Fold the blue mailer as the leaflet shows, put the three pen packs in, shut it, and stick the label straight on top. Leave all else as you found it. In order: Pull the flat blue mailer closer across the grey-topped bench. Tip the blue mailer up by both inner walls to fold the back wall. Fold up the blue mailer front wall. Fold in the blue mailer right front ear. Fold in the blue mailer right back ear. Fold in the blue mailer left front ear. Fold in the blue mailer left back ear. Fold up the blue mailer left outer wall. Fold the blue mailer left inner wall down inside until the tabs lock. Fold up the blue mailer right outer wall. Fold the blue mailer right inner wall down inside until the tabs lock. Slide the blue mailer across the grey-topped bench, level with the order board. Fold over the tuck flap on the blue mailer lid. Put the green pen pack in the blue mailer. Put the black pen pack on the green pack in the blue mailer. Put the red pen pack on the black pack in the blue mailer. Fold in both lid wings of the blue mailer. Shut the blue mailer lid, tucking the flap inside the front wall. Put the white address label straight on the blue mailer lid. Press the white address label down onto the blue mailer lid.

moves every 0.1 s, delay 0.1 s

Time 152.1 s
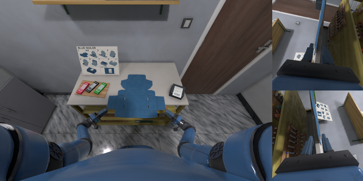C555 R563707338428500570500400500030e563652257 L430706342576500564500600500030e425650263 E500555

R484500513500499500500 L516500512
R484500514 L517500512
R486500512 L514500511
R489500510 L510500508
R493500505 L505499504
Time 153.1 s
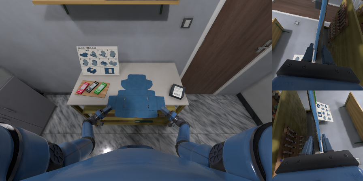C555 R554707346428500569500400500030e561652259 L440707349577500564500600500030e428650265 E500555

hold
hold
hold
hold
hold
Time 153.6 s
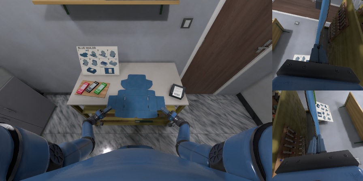C555 R554707346428499569500400500006e561651260 L440707349576500564500600500006e428650265 E500555

R500496499496500499500 L500496499496500500500
R500490498491500499500 L500491497491500500500
R500484497487499500500 L500484494487499500500
R500480496484499501500 L500480492484499500500
R501479495482499501500 L500478492482499500500
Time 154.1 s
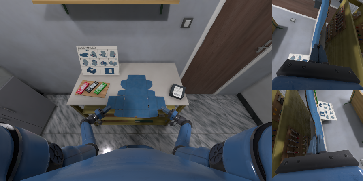C555 R554702345427511568500401515006e556653253 L440702348576511564500599484006e434652257 E500555

R501480495481499501500 L501479492482499500500
R500481493481500500500 L500481491481499500500
R500482491481500500500 L500482490481500500500
R500482489480500501500 L500482489481500500500
R500482488480500500500 L500482488480500500500
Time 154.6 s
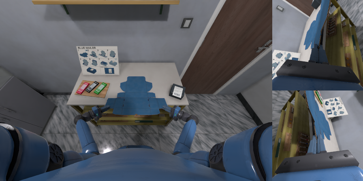C555 R554691341427533559500413549006e550654245 L440691342575533557499587451006e441654246 E500555

R500482488480500500500 L500482489480500500500
R500482488480500500500 L500482488481500500500
R500483486481500500500 L500483486481500500500
R500486483481500500500 L500486483481500500500
R500490478483500500500 L500490478483500500500
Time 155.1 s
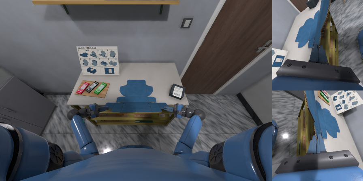C555 R554681334426552544501436577006e549654244 L440681335575551542499564423006e442654245 E500555

R500494474484500500500 L500494474484500500500
R500502480486500500500 L500502480486500500500
R500510491488500500500 L500510491488500500500
R500517502489500500500 L500517502489500500500
R500520511489499500500 L499520510489501500500
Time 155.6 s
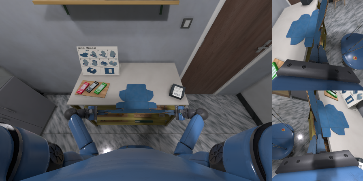C555 R554681325426560531502457590006e549654244 L440681327575560529500543410006e442654245 E500555

R500517519489499500500 L499517519490501500500
R500512525491499500500 L500512526491501500500
R500507528493500500500 L501508528492500500500
R500504526494500500500 L500505525494500500500
R500501516 L500502516497500500500
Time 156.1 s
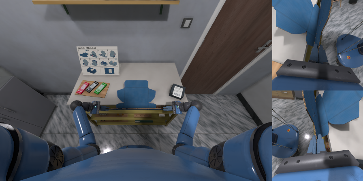C555 R554688336426564520501472596006e556653255 L440688338575564518499528404006e436653256 E500555

hold
R500497497 L500497498
R500493492503501500500 L500493492503499500500
R500488488504500500500 L500488488505500500500
R500484485505500500500 L500484486506500500500
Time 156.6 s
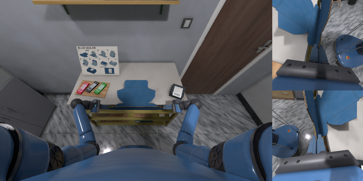C555 R554686336426564520501472596006e557652257 L440687338575564517499527404006e435652259 E500555

R500480487507500500500 L500480488507499500500
R500479491508500500500 L500478490509499500500
R500483496511500500500 L500482495512500500500
R500490499514500500500 L500489499515500500500
R500497502516500500500 L500496502517500500500
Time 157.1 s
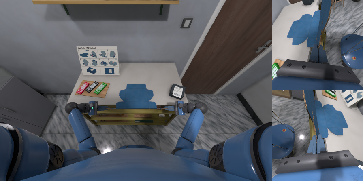C555 R554677331426560530501456590006e553653249 L440677333575560528499544410006e438653251 E500555

R500503505518500500500 L500502504518500500500
R500508506519500500500 L500508506519500500500
R500512508519500500500 L500512508519500500500
R499515509519500500500 L500515510519500500500
R500517511519500500500 L500516511519500500500
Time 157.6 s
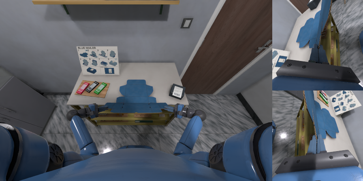C555 R554680335426547549500428569006e549654243 L440680336575546547499572431006e443654244 E500555

R500519511519500501500 L500519511519500500500
R500521512518500500500 L500521511519500500500
R499522512518500500500 L500521512519500500500
R500522512519500500500 L500522512519500500500
R500522511519500500500 L500522512519500500500
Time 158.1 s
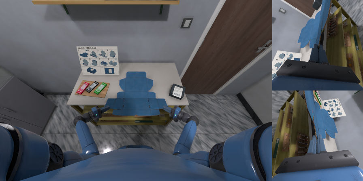C555 R554692341427526563501408539006e549654244 L440692343575526561500592461006e442654245 E500555

R500522511518500500500 L500522511518500500500
R499523510518500499500 L500523510518500500500
R500523509517499499500 L500523509517500500500
R500518506513500500500 L501518506513500501500
R500511504509500500500 L500512504509500501500
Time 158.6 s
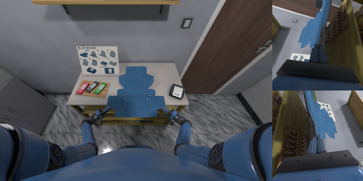C555 R554704347427503568501400506006e559652256 L440704348575503566501600494006e433652258 E500555

R500506501504500499500 L500506501
hold
hold
R499500499500500496500 L501500499500500504500
R499499500500500491500 L501499500500500509500
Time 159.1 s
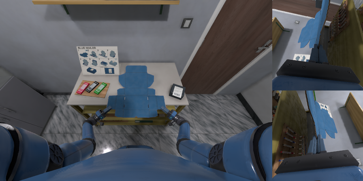C555 R554706348427500568499400500006e563651262 L440706349575500566500600500006e429651264 E500555

R499497500500500487500 L501497500500500513500
R499496500500500483500 L501496500500500517500
R498495500500500481500 L502495500500500519500
R498495500500500481500 L502495500500500519500
R497496500500500482500 L503496500500500518500
